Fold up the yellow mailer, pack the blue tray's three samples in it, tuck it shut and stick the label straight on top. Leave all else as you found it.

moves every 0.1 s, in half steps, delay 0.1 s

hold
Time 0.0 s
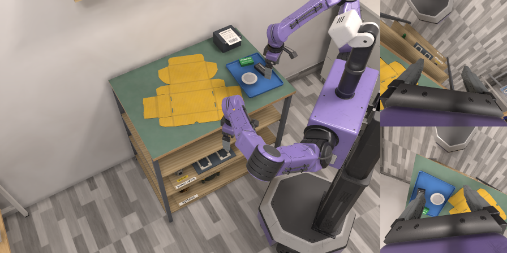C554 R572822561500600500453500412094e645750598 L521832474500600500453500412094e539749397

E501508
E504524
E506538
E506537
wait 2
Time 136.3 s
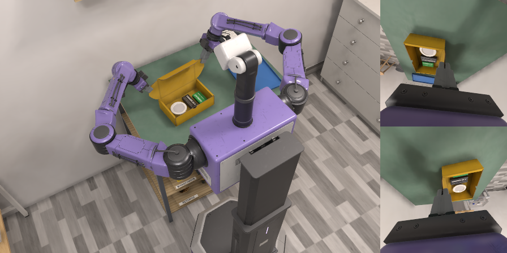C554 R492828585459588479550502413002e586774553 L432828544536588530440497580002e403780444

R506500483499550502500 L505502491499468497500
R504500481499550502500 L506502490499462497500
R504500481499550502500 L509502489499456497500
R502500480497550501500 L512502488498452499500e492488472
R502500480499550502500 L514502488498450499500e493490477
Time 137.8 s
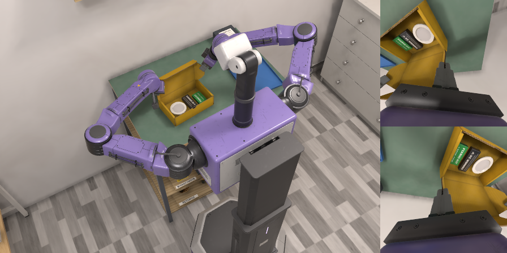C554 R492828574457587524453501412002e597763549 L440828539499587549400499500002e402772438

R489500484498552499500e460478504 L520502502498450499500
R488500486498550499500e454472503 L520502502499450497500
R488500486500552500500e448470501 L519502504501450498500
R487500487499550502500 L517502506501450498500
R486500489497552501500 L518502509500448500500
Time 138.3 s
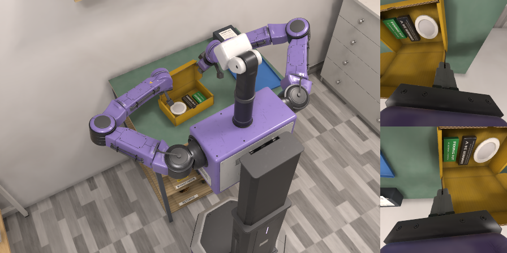C554 R489828571469587538424501435002e587756549 L444828540482587545407500463002e406767447

R489504487504544505500 L517502510498448499500
R501510482516530512500 L517502510501448498500
R513518475528514519500 L516504505506456501500e532482543
R521524473535502523500 L519510493515472509500e519490526
R523530470536498526500 L520516479525486517500e509498512
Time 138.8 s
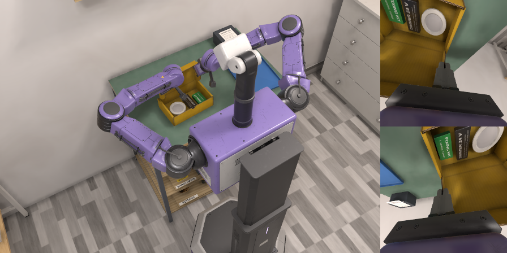C554 R489829568471581551413500451002e581753549 L447829541468586540422500438003e412762456

R522536471536498526500 L519520472533496522500e501500503
R519538472536500526500 L519526469535500523500e505508510
R518542474537500524500 L518528471537500524500
R518544478535500523500 L517530473536500526500
R517544480535500523500 L517532475537500527500
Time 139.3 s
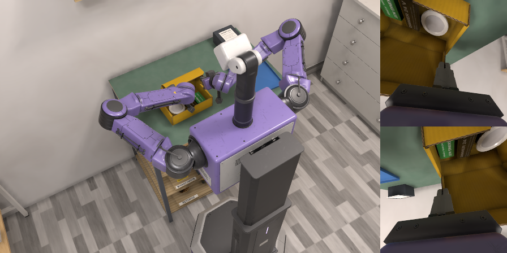C554 R493834562457557570414497449002e584759551 L451833536455568557423503436002e413763458

R516546482535500523500 L516534477536500526500
R515548483535500523500 L514536481537502527500e523556540
R513542487530500520500 L513538482538502526500e514584532
R508530491518500513500e490560505 L512540484538502526500e502626513
R505518496e496530502 L511534486533500522500e494636494
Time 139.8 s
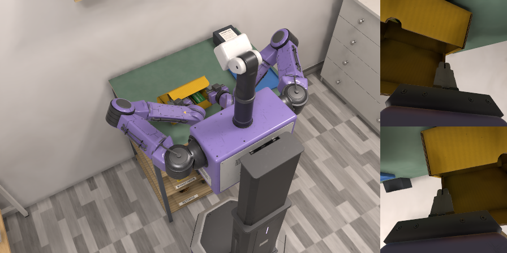C554 R495842559448528581415495447002e577776554 L454841532445540573422505438002e417775466

L506524490523500516500e494606487
hold
hold
hold
hold
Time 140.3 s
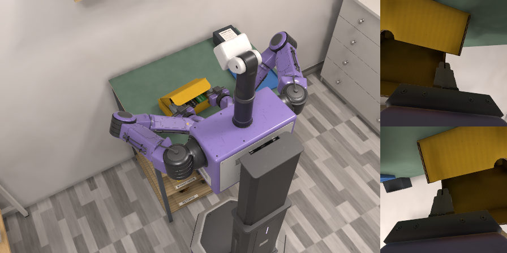C554 R495844559448527581415495447002e578778554 L455843531443529577421506439002e416788465

R500500500498500499518
hold
hold
hold
R502500497
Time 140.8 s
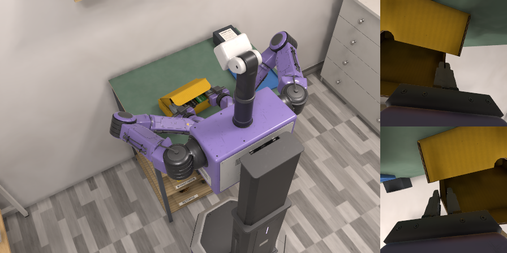C554 R496843559448528581415495447020e578777554 L455843530442528577421506439002e416788465

R515494483
R532488470
R551488482491502495500
R560492506486500489500
R552494527478498478500
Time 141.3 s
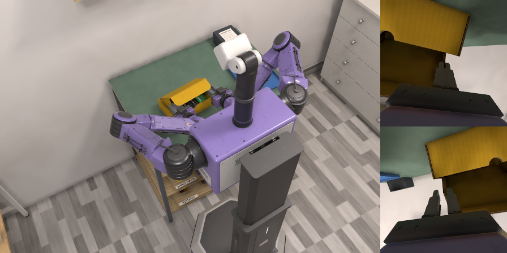C554 R502842556449531580415495448020e584775553 L455843531442528577421506439002e416788465

R536496533475494468500
R523496532473492463500
R515494530474490458500
R512492531474490458500
R507486530474490458500
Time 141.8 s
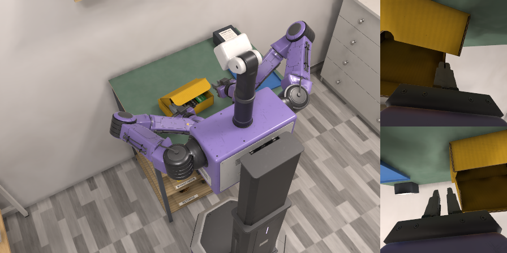C554 R508841562456556570418506443020e593759549 L455843531442528577421506439002e416788465

R504484528474490458500
R501480526474490458500
R496478526474490458500
R493476524474488458500
R490466508481478463500
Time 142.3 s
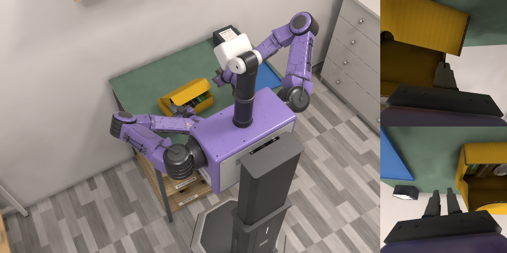C554 R508838567469576557425517437020e592746544 L455843531442528577421506439002e416788465

R489454491488468469500
R491446476492460474500
R493442470496456476500
R489444468497454477500
R483448466497452477500
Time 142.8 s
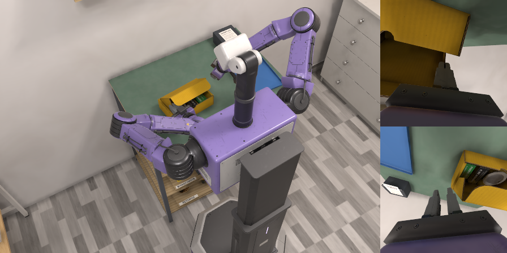C554 R506828564474586544448526418020e591735537 L455843531442528577421506439002e416788465

R473456463497452477500
R467464461497454477500
R457476460497454477500
R451486461496454479540
R447494461496452479540e454506514
